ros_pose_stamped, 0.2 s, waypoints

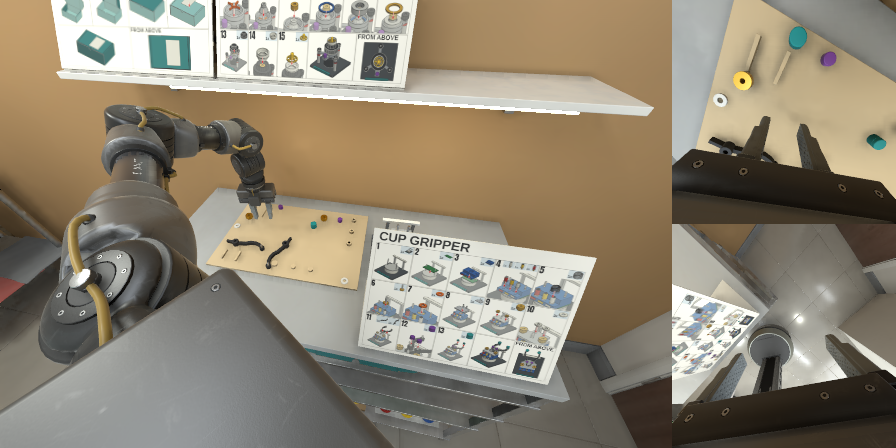R 528 -288 376, 0 0 -100, 0 -100 0, 110. L 400 680 62, 1 1 -100, 71 -70 0, 38. Base. Head 44 44. Camera 110 57 638, 52 49 -70, 69 -73 0
right_pose: {position: {x: 0.5280, y: -0.2885, z: 0.3759}, orientation: {x: -1.000, y: 0.000, z: 0.000, w: 0.000}}
right_gripper: {position: 0.1100}
left_pose: {position: {x: 0.3998, y: 0.6803, z: 0.0623}, orientation: {x: -0.923, y: -0.385, z: -0.008, w: 0.002}}
left_gripper: {position: 0.0384}
base: {forward: 0.0000, left: 0.0000, turn_left: 0.000}
head: {pan: 0.759, tilt: 0.769}

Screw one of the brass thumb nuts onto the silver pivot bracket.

right_pose: {position: {x: 0.5282, y: -0.2886, z: 0.3757}, orientation: {x: -1.000, y: 0.000, z: 0.000, w: 0.000}}
left_pose: {position: {x: 0.3870, y: 0.7303, z: 0.0551}, orientation: {x: -0.917, y: -0.398, z: -0.004, w: 0.000}}
base: {forward: 0.0001, left: 0.0000, turn_left: 0.000}
